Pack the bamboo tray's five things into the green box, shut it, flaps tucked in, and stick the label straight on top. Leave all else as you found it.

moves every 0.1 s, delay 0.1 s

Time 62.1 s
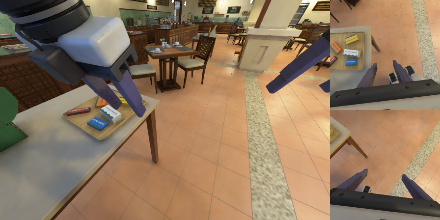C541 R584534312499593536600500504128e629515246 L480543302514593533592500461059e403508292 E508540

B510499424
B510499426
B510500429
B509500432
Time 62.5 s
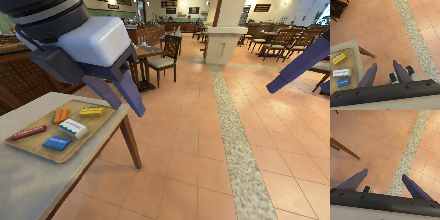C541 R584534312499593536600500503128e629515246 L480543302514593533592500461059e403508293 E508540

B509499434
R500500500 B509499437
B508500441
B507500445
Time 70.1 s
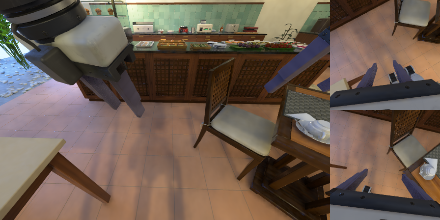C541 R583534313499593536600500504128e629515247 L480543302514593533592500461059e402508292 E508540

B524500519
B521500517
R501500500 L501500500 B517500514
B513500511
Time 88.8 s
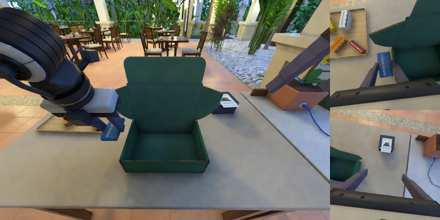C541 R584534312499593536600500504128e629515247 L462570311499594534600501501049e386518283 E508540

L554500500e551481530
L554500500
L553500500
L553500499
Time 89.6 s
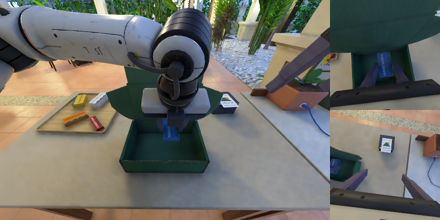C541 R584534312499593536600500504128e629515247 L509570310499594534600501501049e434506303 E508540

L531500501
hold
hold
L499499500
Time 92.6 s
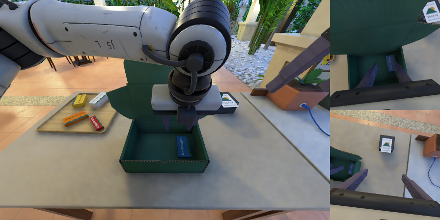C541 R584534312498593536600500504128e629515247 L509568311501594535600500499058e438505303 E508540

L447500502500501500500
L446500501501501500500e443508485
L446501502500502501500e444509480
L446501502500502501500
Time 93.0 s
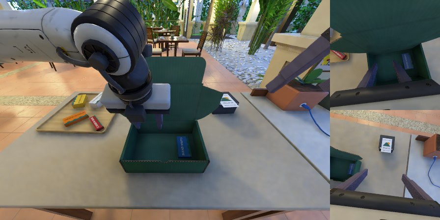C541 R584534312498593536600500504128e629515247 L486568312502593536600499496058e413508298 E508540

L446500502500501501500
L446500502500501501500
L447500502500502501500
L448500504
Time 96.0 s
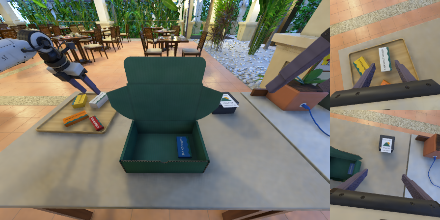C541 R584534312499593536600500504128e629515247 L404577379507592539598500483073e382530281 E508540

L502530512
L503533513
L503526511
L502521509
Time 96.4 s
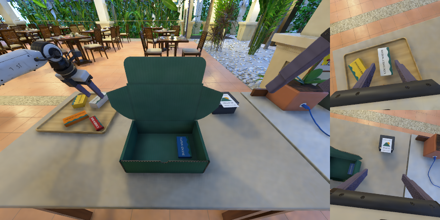C541 R584534312499593536600500504128e629515247 L404586382507592538598500483073e384533284 E508540

L501518508
L500511504
L500503501
hold
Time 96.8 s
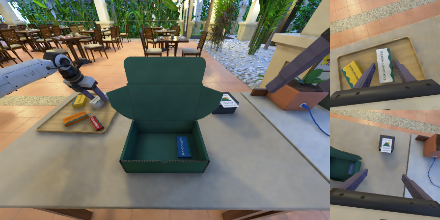C541 R584534312499593536600500504128e629515247 L405594386507592538598500483073e385535286 E508540

L500500500500500500470
hold
hold
hold
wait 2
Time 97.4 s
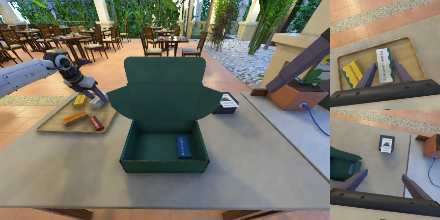C541 R584534312499593536600500504128e629515247 L405594386507592539598500483054e385535286 E508540

hold
hold
L500500500500500500492
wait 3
L499485498
L500470495e498487497
L503460489500500500500e496483494
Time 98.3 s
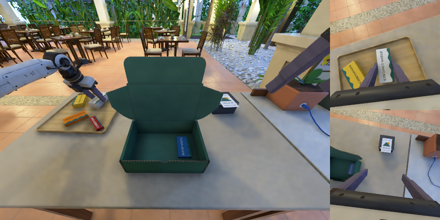C541 R584534312499593536600500504128e629515246 L405592385507592538598500483050e385535286 E508540

L506461481499500500500
L512472469498499500500
L519483459497499500500
L522489453496498501500
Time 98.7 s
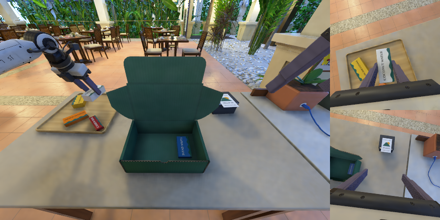C541 R584534312499593536600500504128e629515247 L408577377506593537599500483050e382529281 E508540

L524489452496498500500
L524490452496499500500
L523490452496499500500
L524490452496498500500
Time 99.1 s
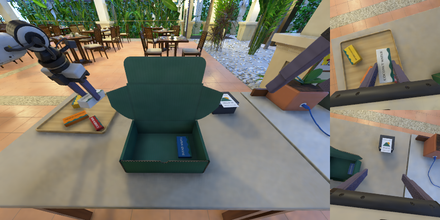C541 R584534312499593536600500504128e629515247 L418572356504594533599501486050e376529273 E508540

L524490452495498500500
L523490452495498500500e496495492
L523490452496498500500e498493494
L524490452496499500500e499493496
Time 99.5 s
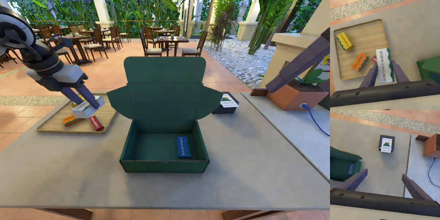C541 R584534312499593536600500504128e629515247 L428568336503596528599500489050e374528268 E508540

L524490452496499500500
L524490453496498500500
L525490455496498500500
L528492461
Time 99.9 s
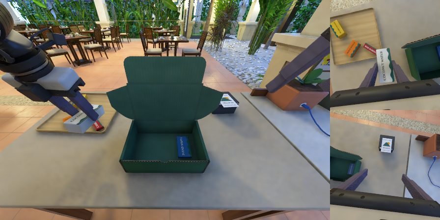C541 R584534312499593536600500504128e629515247 L438563315502597524600501491050e374524267 E508540

L532495469498499500500
L537498479499498499500
L542500488501498499500e527476527
L546503499503498499500e535475530
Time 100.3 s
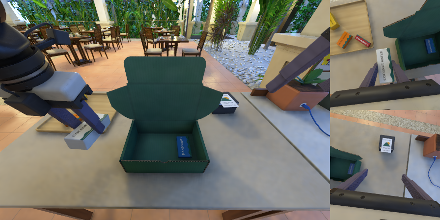C541 R584534312499593536600500504128e629515247 L451561302501597523600501494050e380517275 E508540

L550506507504498499500e541477532
L552507511505499499500
L552507512506499499500
L552507512506499499500
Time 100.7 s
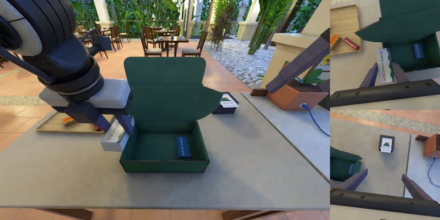C541 R584534312499593536600500504128e629515247 L472564303500596528600501497050e398507289 E508540

L553507513506499499500
L553507513506498498500
L549506512505498498500
L531503508503500499500
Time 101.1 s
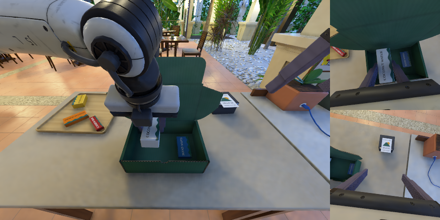C541 R584534312499593536600500504128e629515247 L494567309499593536600501499050e421503298 E508540

L511501503
L501500500501500499500
hold
hold
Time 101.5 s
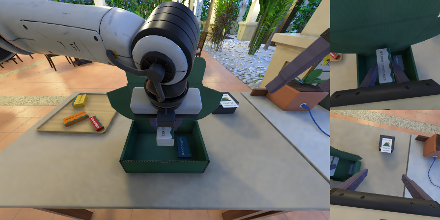C541 R584534312499593536600500504128e629515247 L502568311500592539600500500050e429502300 E508540

L500515501e501504502
L500531501e503511506
L500538500e504515508
L500536499e504515508
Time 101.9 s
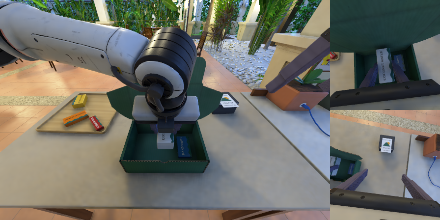C541 R584534312499593536600500504128e629515247 L502575311500592539600500500050e430504301 E508540

L500533499
L500529500
L500522500
L500516499500500500510
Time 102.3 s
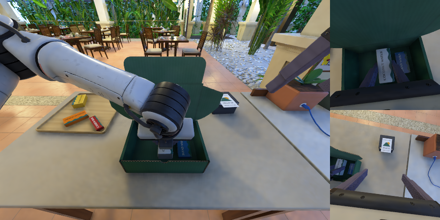C541 R584534312499593536600500504128e629515247 L502590311500592539600500500050e432511305 E508540

L499508499500500500507
L500502500
hold
hold
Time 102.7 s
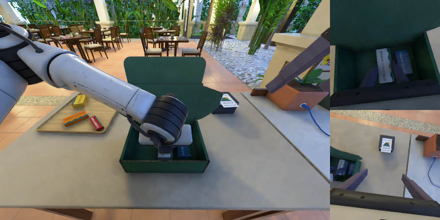C541 R584534312499593536600500504128e629515247 L502595311500592539600500500050e433514306 E508540

hold
hold
hold
L500483500
L500466500
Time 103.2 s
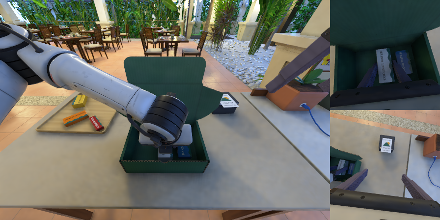C541 R584534312499593536600500504128e629515247 L502594311500592539600500500057e433513306 E508540

L500454500
L498451500e490476488
L488458501499502500500e480481487
L477469502499504500500
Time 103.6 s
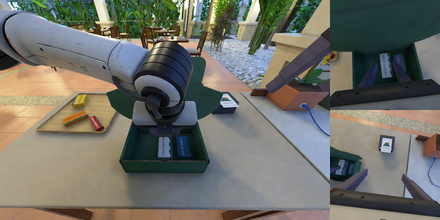C541 R584534312499593536600500504128e629515247 L501574311500592539600500499057e429505302 E508540

L463484504500507500500
L452495504500509501500
L448500505499510501500
L448502506499510501500
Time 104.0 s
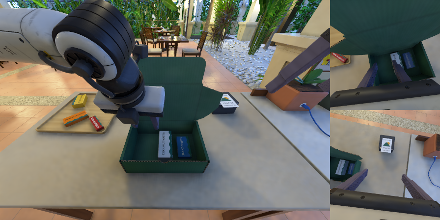C541 R584534312498593536600500504128e629515247 L484568312505592538599500488057e410506295 E508540

L448503509499510501500
L449503511499510501504
L450504514499510501500
L450505516500510501507
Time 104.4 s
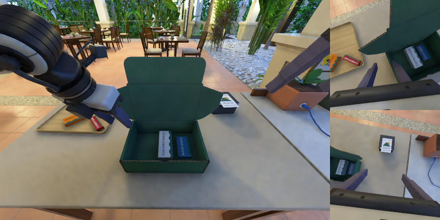C541 R584534312498593536600500504128e629515247 L461569316510593536596500472057e384518281 E508540

L450506518500510501500
L451506519499510501503
L451506520499510501500
L451506520500510501500
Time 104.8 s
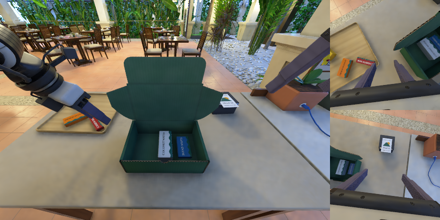C541 R584534312498593536600500504128e629515247 L440571324516593533591500458067e371530263 E508540

L451506519500510501500
L451506519500510501505
L451506519500510501500
L451506519500510501503
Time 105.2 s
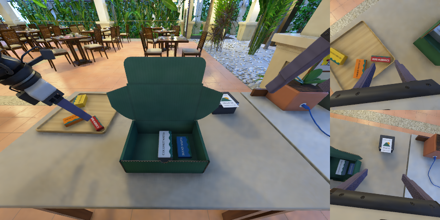C541 R584534312499593536600500504128e629515247 L418574333520593529583499444072e367535253 E508540

L452506519500510501500
L451506520500510502500
L451507520500510502500
L455506518500509501500e505494514
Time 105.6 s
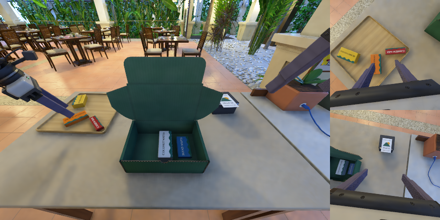C541 R584534312499593536600500504128e629515247 L396577341524594525574500432075e367536253 E508540

L472503511500506501500
L491500504500502501503
hold
hold
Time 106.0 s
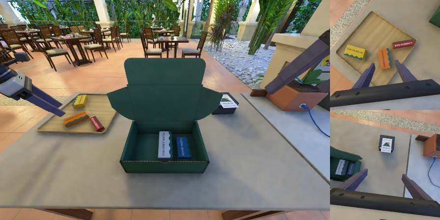C541 R584535312499593536600500504128e629516246 L386579344526594523569499427075e368535256 E508540

L501500501
hold
hold
hold
L504516504
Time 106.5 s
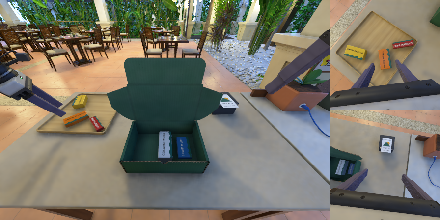C541 R584535312499593536600500504128e629516246 L386579345525594523569500427078e368535256 E508540

L507531508
L508533508
L507526507
L506521506
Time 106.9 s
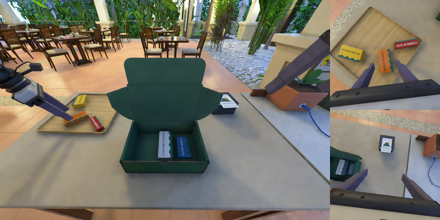C541 R584535312499593536600500504128e629516246 L389589347525594523569499427078e368536257 E508540

L505518505
L503511502
hold
hold
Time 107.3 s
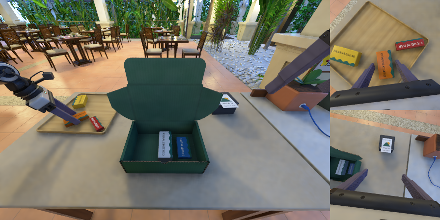C541 R584535312499593536600500504128e629516246 L391597349525594523569499427078e369537259 E508540

L499500500500500500469
hold
L500500500
hold
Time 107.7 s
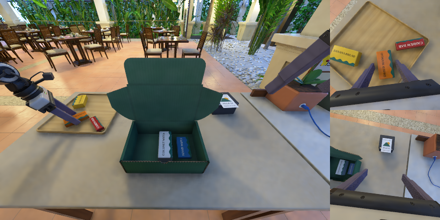C541 R584535312499593536600500504128e629516246 L391597349525594523569500427078e369537259 E508540

hold
hold
hold
hold
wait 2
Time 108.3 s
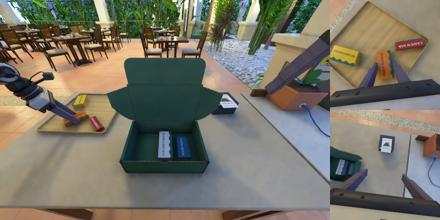C541 R584535312499593536600500504128e629516246 L391597349525594523569499427053e369537259 E508540

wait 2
L499485499
L498469497
L503461493500499500500
L511464489500497500500
